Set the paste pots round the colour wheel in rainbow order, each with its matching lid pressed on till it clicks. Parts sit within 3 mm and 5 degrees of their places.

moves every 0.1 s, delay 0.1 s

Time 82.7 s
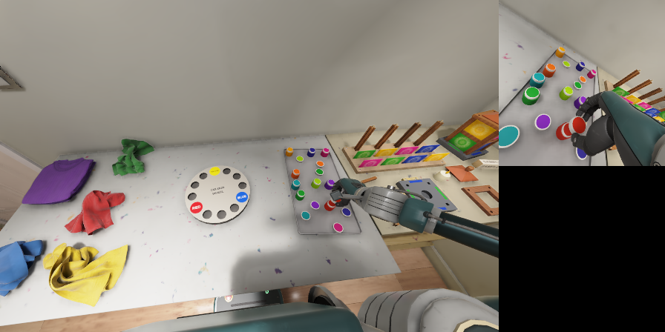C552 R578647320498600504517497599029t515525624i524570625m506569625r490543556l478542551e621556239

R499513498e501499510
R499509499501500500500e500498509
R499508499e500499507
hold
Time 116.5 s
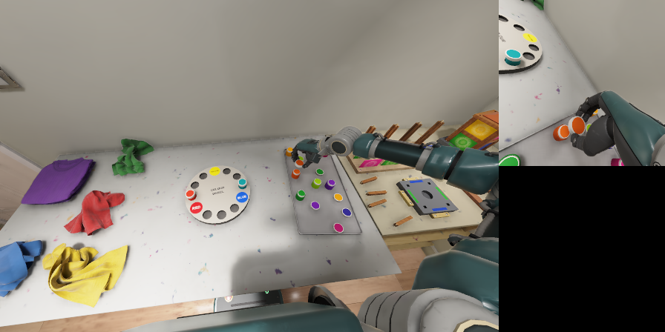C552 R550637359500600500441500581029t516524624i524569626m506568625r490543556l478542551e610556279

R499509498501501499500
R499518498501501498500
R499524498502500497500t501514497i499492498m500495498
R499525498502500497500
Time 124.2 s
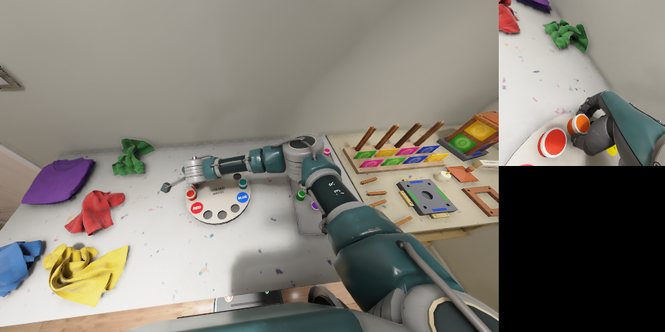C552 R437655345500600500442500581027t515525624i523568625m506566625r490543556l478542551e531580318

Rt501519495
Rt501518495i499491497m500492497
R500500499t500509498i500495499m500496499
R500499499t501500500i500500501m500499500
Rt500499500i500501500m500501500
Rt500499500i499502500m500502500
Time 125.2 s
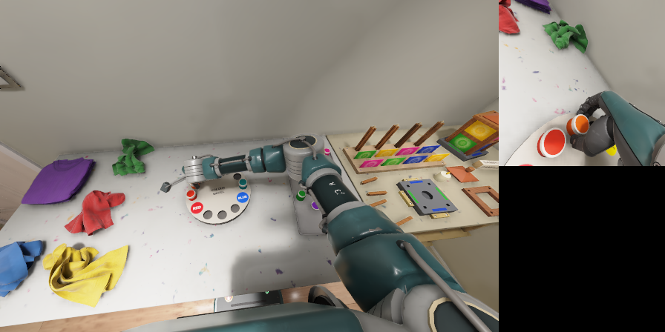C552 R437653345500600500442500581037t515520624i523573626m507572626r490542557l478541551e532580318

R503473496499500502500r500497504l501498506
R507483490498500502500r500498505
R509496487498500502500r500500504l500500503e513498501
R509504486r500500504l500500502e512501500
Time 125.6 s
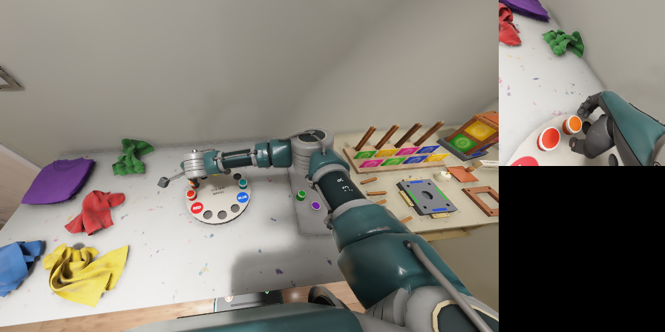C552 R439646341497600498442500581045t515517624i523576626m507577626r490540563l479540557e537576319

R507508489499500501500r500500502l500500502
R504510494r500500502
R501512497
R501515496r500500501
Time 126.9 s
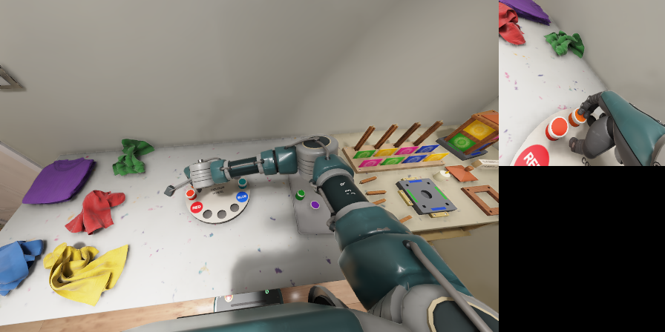C552 R440649340493600501442494581044t515517624i523576625m506576624r490540566l478540559e539581319

R501489501i502504501e500486504
R502481500497502498500m500503503e501485504
R514477497499505499500i499499500m500501500e512486503
R532477495500508499500i499498499m500499498e528488501
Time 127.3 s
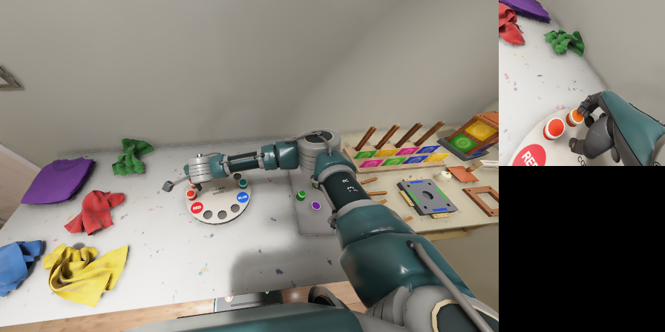C552 R442644339495600498444499583049t515516624i525580626m506580628r490540566l478540559e542575319

R547484496500510499500e540490498
R554494496499511499500e545494494
R556500496499512499500e546498490
R556503495500511499500e546498487
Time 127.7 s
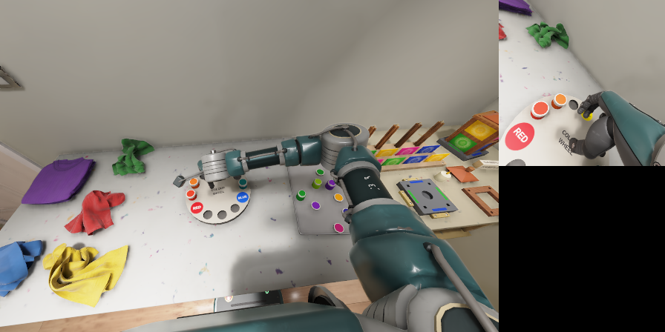C552 R462639338496600498457500590047t515516624i524578625m506578626r490540566l478540559e560572317

R556503495500511499500
R556503495500511499500
R556503495500511499500e546497477
R556503496500511499500e543494475
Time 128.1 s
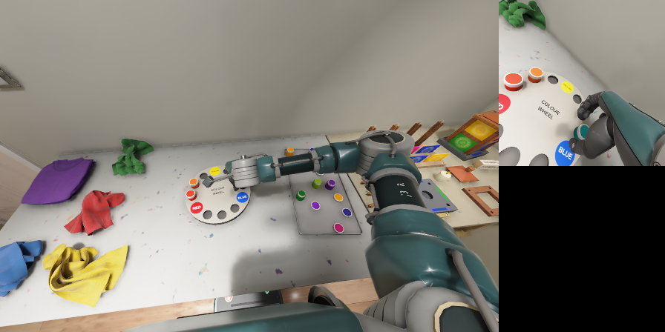C552 R490640336496600499474500597047t515516624i524578625m506578626r490540566l478540559e579572309

R556503496500511499500e542493472
R556503495500511499500e540493469
R556503495500511499500
R556502496500511499500
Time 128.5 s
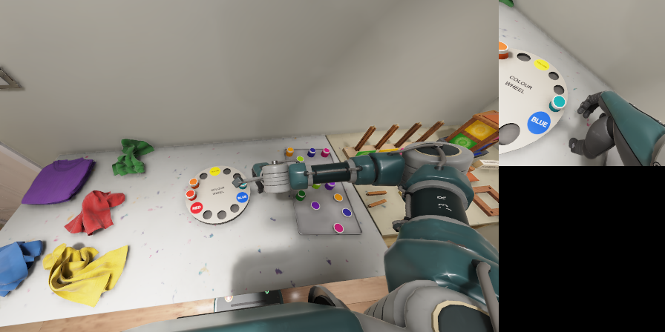C552 R511641335497600500488500599047t515516624i524578625m506578626r490540566l478540559e597569295

R556503496500512499500
R555503495500511499500
R555502495500511499500e527488460
R556502496500511499500e524486460
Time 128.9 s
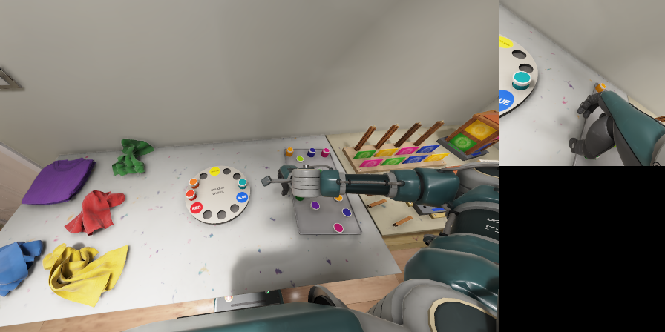C552 R535642333498600500505500600047t515516624i524578625m506578626r490540566l478540559e610565278

R556502496500511499500e521487459
R556502496500511499500e517489460
R556502496500512499500e514489462
R556502495500512499500e512488464
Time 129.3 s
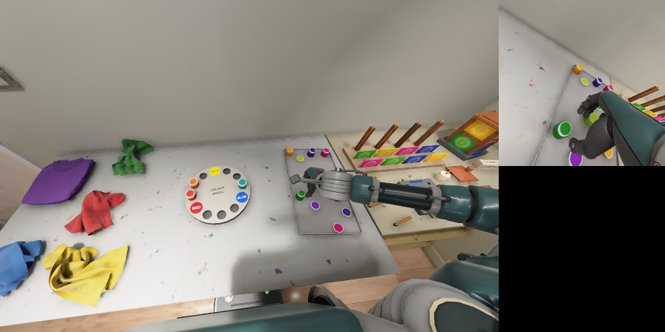C552 R562643332499600500524500597047t515516624i524578625m506578626r490540566l478540559e617560262

R556502495500511499500
R555502496500510499500
R547502496500509499500
R533501497500507499500
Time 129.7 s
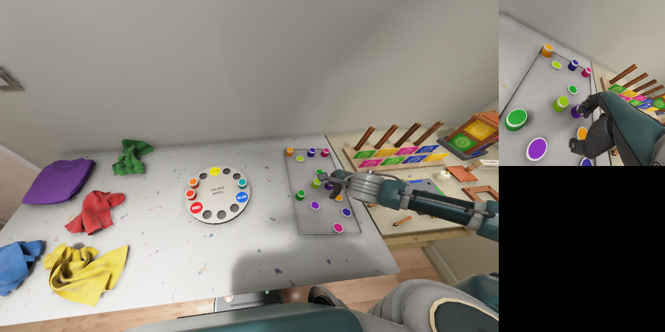C552 R585645330500600500538500593047t515516624i524578625m506578626r490540566l478540559e620556249

R519500498500504500500
hold
hold
hold
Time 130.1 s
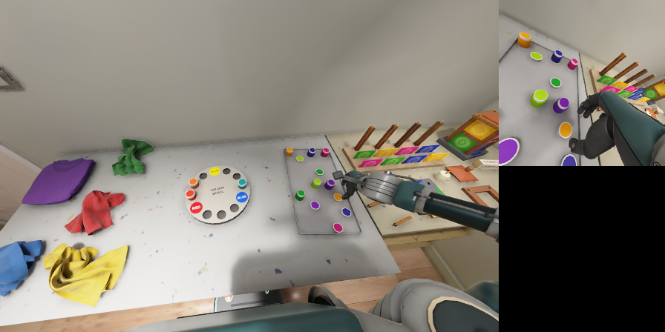C552 R590645330500600500541500591047t515516624i524578625m506578626r490540566l478540559e620555247

R499500499
R499502499
R499510499
R498519500
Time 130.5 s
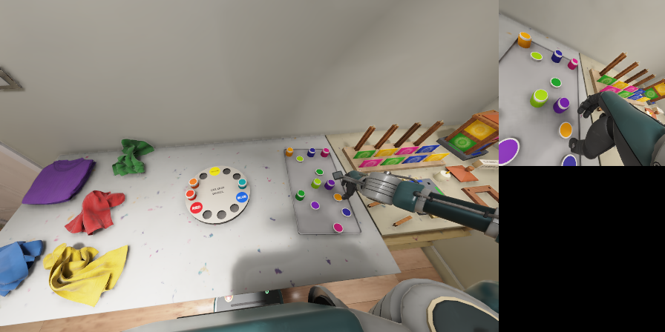C552 R590647330500600500541500591047t515516624i524578625m506578626r490540566l478540559e620555248

R498526500
R499527500
R499521499
R499513499
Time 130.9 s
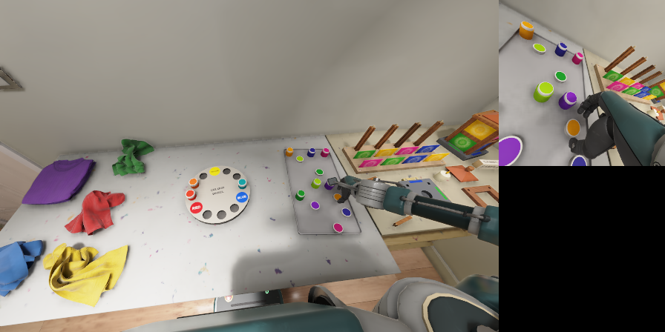C552 R590656330500600499541501591047t515516624i524578625m506578626r490540566l478540559e619558254

hold
R499501499
hold
hold
R499500499t500505500i500495501m500494500
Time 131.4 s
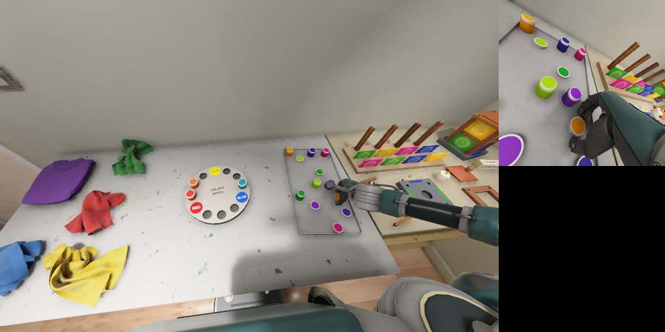C552 R590659330500600500541501591047t515516624i524578625m506578626r490540566l478540559e619559255

R499501499t500510500i500489501m500489500
R499501499t500509499i499496500m500495499r500500499
Rt499500500i500498500m500498500r500500501
Rt500501500i500496499m500498499
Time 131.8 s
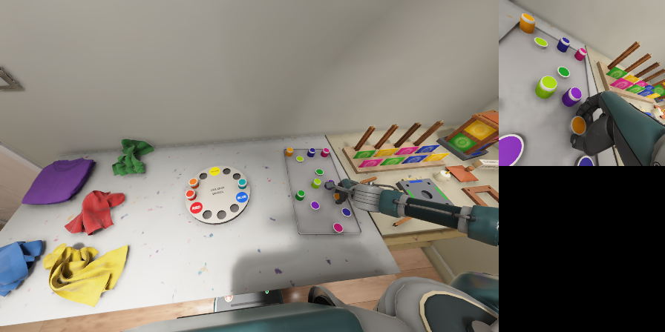C552 R590659330500600500541500591034t515523624i524572626m506571625r490540566l478540559e619559255

Rt501515497i499488498m500490498r500500499l500500499
Rt503530490i498482495m500484494r500500497l500500497
R500498499t503534488i498483495m499485494l501500497
R499491499t503529491i498485496m499488496r500500497
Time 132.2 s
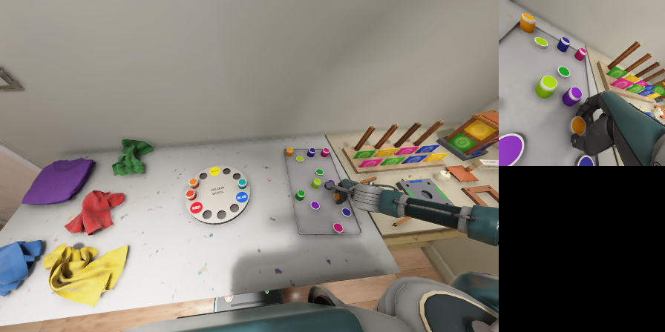C552 R590659330500600499541501591028t515524624i524568625m506567624r490540564l478540557e619559255

R499480499t502523493i498487497m500491497r500500497l501501498
R498464500501499499500t502514496i499491498m501495498l501501498
R496453503500497499500t502511497i499493498m500496499r500500497l500500498
R487458517500492500500t501509498i499494498m500497499r500500497l500500498
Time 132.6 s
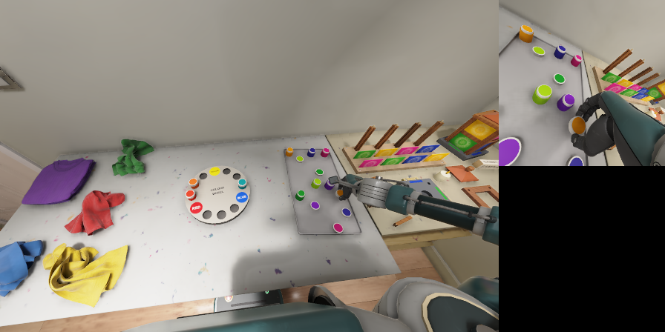C552 R589646331501600500539500592029t515524624i524568626m506568625r490540561l479540554e620555248

R477470532500488500500l500500498
R470484543500486500500t501510498r500501497l500501498
R468494547500485500500t502514497i499493498m500495498l500501498
R468499547500485500500t502515496i499492498e488506544
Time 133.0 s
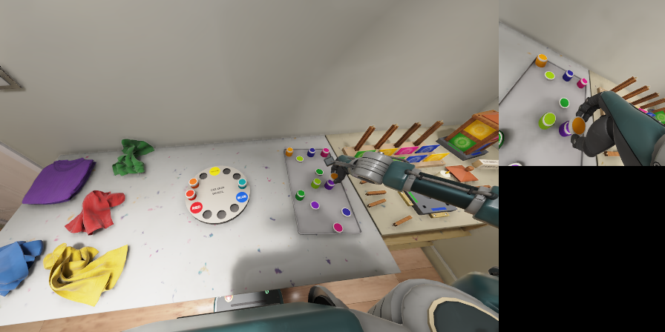C552 R578638347500600500521500598030t515523624i524568625m506568625r490541557l479541552e618558260

R468499546500486500500t502517496i498491498m500494498r499501499l500501499
R468497546501486500500t502520495i498490498m500493498
R467499545501486500500t502523494i498488497m500491497r499502499
R467498546501486500500i498487497
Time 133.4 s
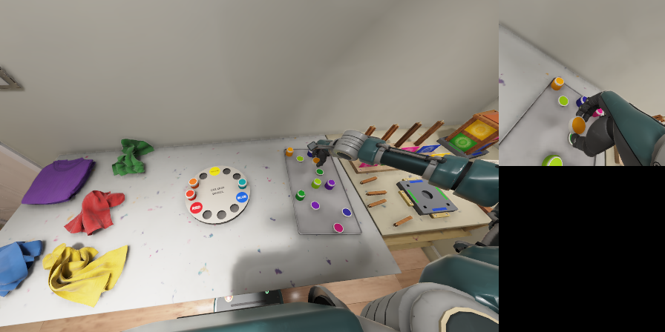C552 R563638370500600500497500600029t515525624i524569625m506568625r490542556l478542551e610560278

R468498546501486500500
R468498545500486500500t502520494
R470499542500487500500t502519495i498488497m500492497e467502538
R476499532501490500500t502517495i499489497m500493497e472501530
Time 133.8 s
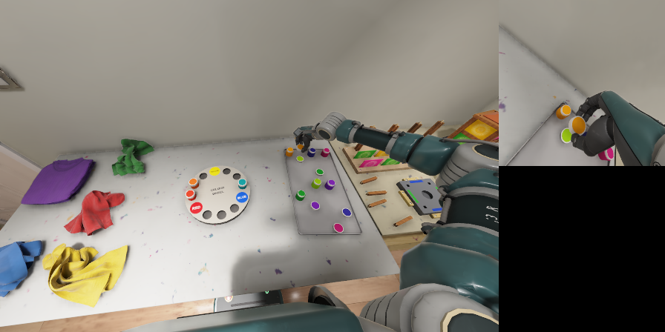C552 R552638387500600499479501598029t515524624i524569626m506568625r490543556l478542551e597562295

R485499521501493499500t502516496i499490497m500494498
R493498509t502515496
R497498502501499500500t501511497i499493498m500497499
Rm500496499
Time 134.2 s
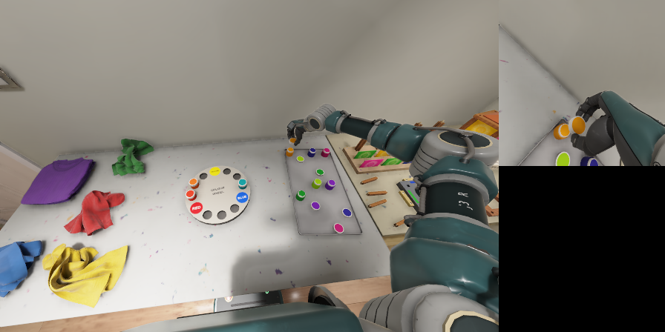C552 R548637393500600500473500596030t515524624i524568625m506568625r490543556l478542551e593562300

Rt502513497
R499501498t502516496i498491498m500494498
R499509499499500500500t502517496i498490498
R499519499498500499500t502518496i498489498m500493498
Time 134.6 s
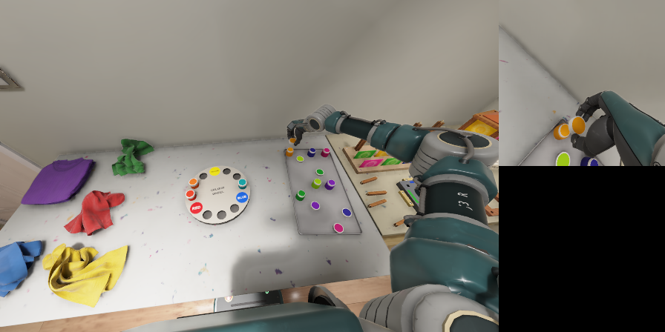C552 R548639393500600500473501596029t515524624i524569625m506568625r490543556l478542551e592563301

R498525499498500499500
R499526499498500498500
R499520499t502516496i498490497m500494498
R499513499t502514497
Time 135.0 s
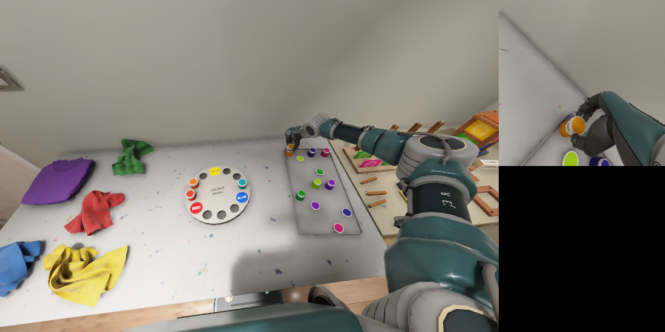C552 R548650393502600497473504596029t515524624i524568626m506567625r490543556l478542551e589567303

R499509498t502513497i499491498m500495499
R499507498i499492498
R499504499
Rt501514497
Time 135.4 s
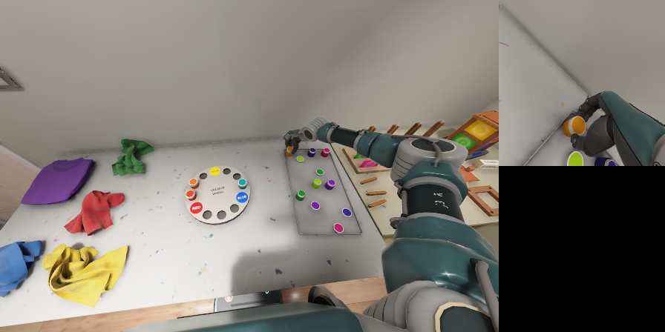C552 R548652393502600497473504596029t515523624i524568625m506567625r490543556l478542551e588569303

Rt501516496i499491498m500495498
Rt501518496i499490498m500494498
R499501498t501514497i499492498m500495498
R499500498t501505499i499498499m500499499
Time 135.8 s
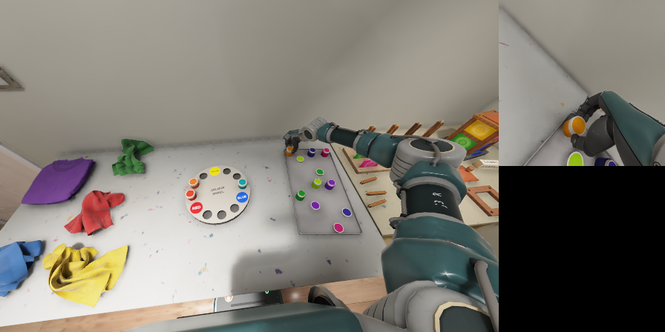C552 R548652393502600497473504596029t515523624i525568625m506567625r490543556l478542551e588569303

Rt500499500i499501500m500501500
R499501498t500498500i500502500m500501500
R499503497501500501500t500498500i500502500m500502500
R500507497502500501500t501498500i500503500m500503500
R500509497503500501500t501495500i500506500m500508501r500499501l500499501
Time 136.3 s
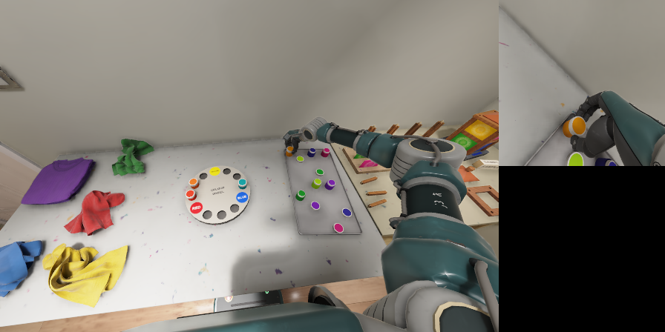C552 R548653393501600498473502596034t515521624i524570625m506569624r490543556l478542551e588570303

R499505497502500501500t500496500r501497503
Rt500498500r500498506l501498505
Rr500499504l500499503
Rr500500503l501499506
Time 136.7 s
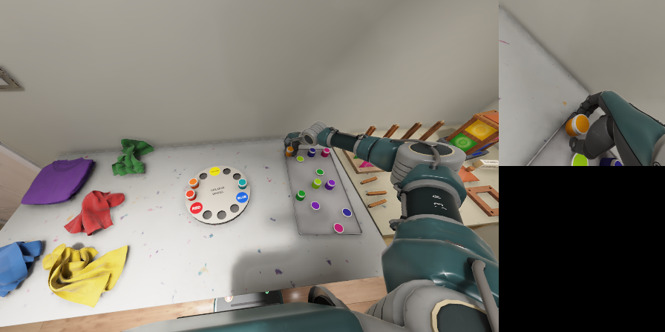C552 R548655393500600500473500596044t515517624i524576625m506576625r490540560l478540554e588571302

Rt500503500i500497500m500497500r500500505l501499505
R499500499t500507500i500495500m500495500l501499504
R499501499t500510500i500495500m500495500
Rt500504500i500495500m500495500
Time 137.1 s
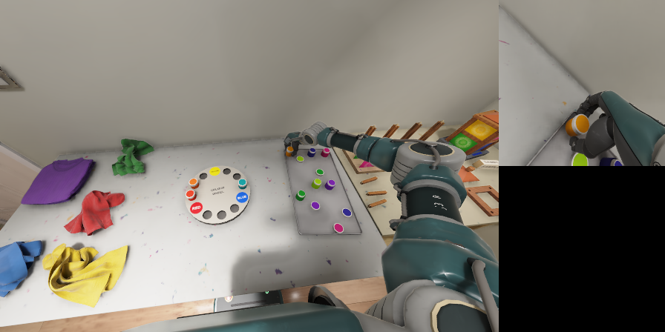C552 R548656393500600500473500596036t515522624i524572625m506573625r490540565l479539559e588571302

Rt500503500i500495500m500495500
Rt500505499i499497499m500497499
R499498498t502520494i498491497m500492496r500500498l500501498
R499491498t503533488i498485496m499486494r500500497l501500497e501493501
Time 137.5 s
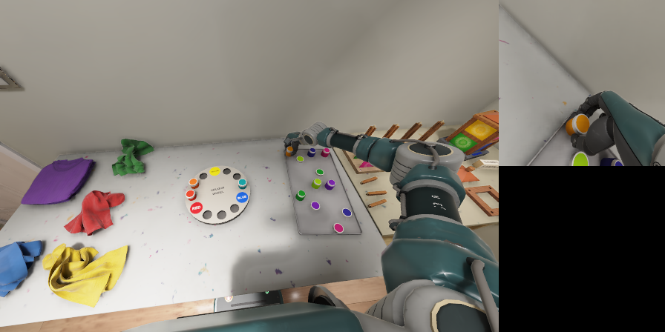C552 R548656393500600500473500596029t515525624i524570625m506568625r490540565l479539559e588571302

R499479498t504534486i498483495m499485494
R498463499t504534486i498481495m500484494r500500497l501500497
R496453497t504533487r500500497
R481456492t503531488l500500498
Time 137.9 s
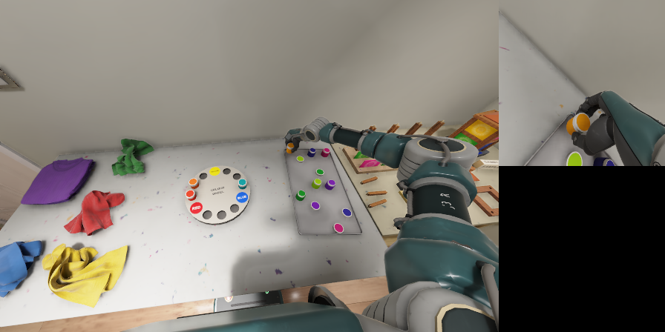C552 R547642392500600500473500596026t515528624i525569625m506568625r490540561l479539555e592564301

R464467486500499500500t503528490i497483495m499486495r500500497l500500498
R451483483t502523492i497487496m499489496l500500498e491492509
R447495482500499500500t502519494i498489497m499491497r500501497l500501498e486497512
R446502481500498500500t502516496i498490498m500492498l500501498e483502513
